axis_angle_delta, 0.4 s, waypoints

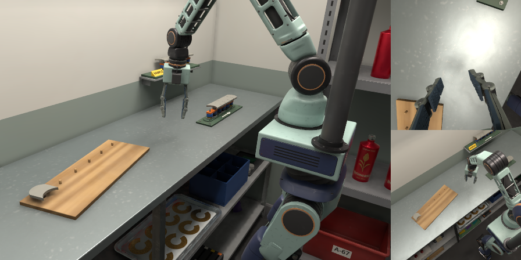R 502 -23 112, 6 -2 -100, -83 -56 -4, 61. Base. Camera -156 963 531, 46 -80 -38, -86 -51 6

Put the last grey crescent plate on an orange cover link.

position: 1.1 14.8 0.1; rotation: -0.01 -0.11 0.99 21.6
base: 0.0 0.0 0.0
